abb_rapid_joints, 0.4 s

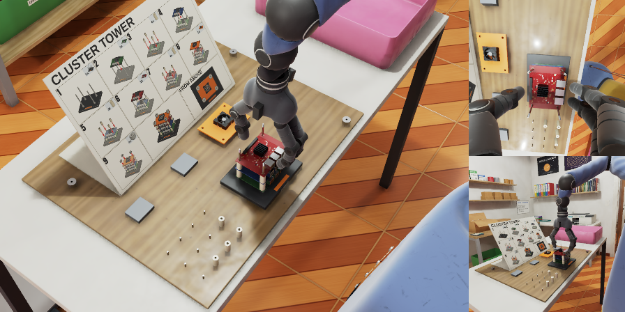R joints 123 27 -113 132 -64 16 -6, 545 -47 117, 2 2 -100, -94 -33 -3, 83, tips 0 -54 177, 15 52 178, -15 52 178. Torso joints 554. Camera -79 463 1088, 51 -35 -78, -57 -82 0
MoveAbsJ [123.5,26.5,-112.9,132.2,-64.1,15.7,-5.7], vmax, fine, tool0;
g_MoveTo 82.9;
Set_thumb [0.0,-53.5,176.8];
Set_index [15.2,51.9,178.4];
Set_middle [-15.2,51.8,178.3];
Set_torso [553.8];

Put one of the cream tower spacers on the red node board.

MoveAbsJ [123.9,26.6,-112.5,132.1,-64.3,16.5,-5.7], vmax, fine, tool0;
g_MoveTo 84.0;
Set_thumb [0.0,-54.2,176.8];
Set_index [15.2,52.6,178.4];
Set_middle [-15.2,52.5,178.3];
